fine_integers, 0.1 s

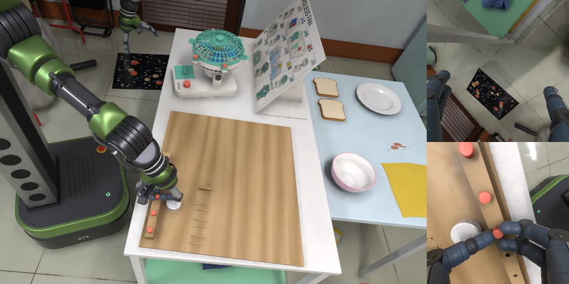R 322 -498 824, -4 3 -100, -80 59 5, 5, tips 0 -13 130, 12 11 131, -12 7 130. L 420 307 749, 37 11 -92, -89 -25 -39, 126, tips 0 75 145, 12 -74 147, -12 -74 147. Base. Camera 258 -885 1578, 28 55 -79, 94 -32 11
32160,-49808,82440,14054,-27800,-695,462,0,-1303,12977,1151,1085,13098,-1152,654,12969,41993,30684,74944,-22343,16961,-3362,12610,0,7515,14545,1152,-7405,14655,-1152,-7404,14655,0,0,0

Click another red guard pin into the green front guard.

32048,-49743,83172,14052,-27805,-693,0,0,-891,12779,1152,790,12992,-1151,754,12969,41981,30686,74951,-22352,16965,-3362,12610,0,7519,14542,1152,-7410,14652,-1151,-7410,14652,-4,-7,0
